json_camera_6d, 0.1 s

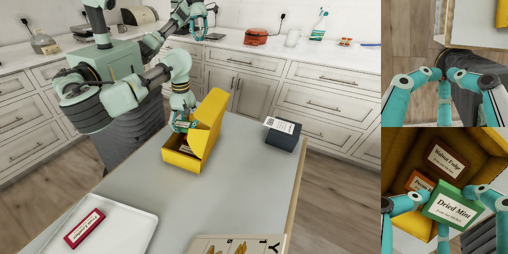R -20 -8 673, 7 78 62, -95 -14 29, 54, tips 0 -31 145, 33 17 146, -33 16 146. L 49 -459 889, 9 90 43, 6 43 -90, 10, tips 0 13 146, 11 -7 146, -11 -7 146. Base. Camera 555, -1 -76 -64
{"right": {"position": [-0.020, -0.008, 0.673], "rotation": [-0.312, 0.604, -0.733, -0.947, -0.138, 0.290], "gripper": 0.054, "thumb": [0.000, -0.031, 0.145], "index": [0.033, 0.017, 0.146], "middle": [-0.033, 0.016, 0.146]}, "left": {"position": [0.049, -0.459, 0.889], "rotation": [0.995, -0.101, 0.013, 0.056, 0.432, -0.900], "gripper": 0.010, "thumb": [0.000, 0.013, 0.146], "index": [0.011, -0.007, 0.146], "middle": [-0.011, -0.007, 0.146]}, "base": [0.000, 0.000, 0.000]}

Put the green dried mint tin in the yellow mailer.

{"right": {"position": [0.011, -0.021, 0.710], "rotation": [-0.405, 0.590, -0.699, -0.910, -0.189, 0.369], "gripper": 0.039, "thumb": [0.000, -0.028, 0.144], "index": [0.019, 0.014, 0.143], "middle": [-0.020, 0.014, 0.143]}, "left": {"position": [0.049, -0.460, 0.889], "rotation": [0.995, -0.101, 0.013, 0.056, 0.431, -0.901], "gripper": 0.010, "thumb": [0.000, 0.012, 0.146], "index": [0.011, -0.007, 0.146], "middle": [-0.011, -0.006, 0.146]}, "base": [0.000, 0.000, 0.000]}
